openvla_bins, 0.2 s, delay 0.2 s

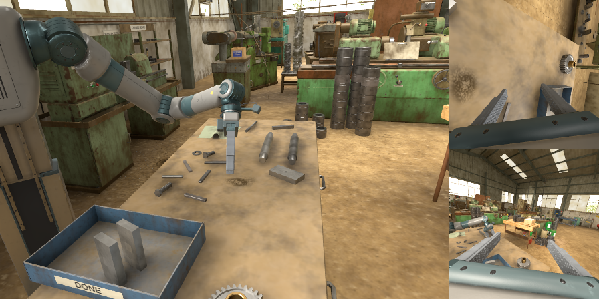R -405 5 256, 90 -15 42, 44 35 -82, 128. L 17 60 910, -2 98 -19, -1 -19 -98, 92. Camera 542, -5 -92 -40

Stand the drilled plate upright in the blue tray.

128 128 128 128 128 128 255 149 120 148 136 151 112 183
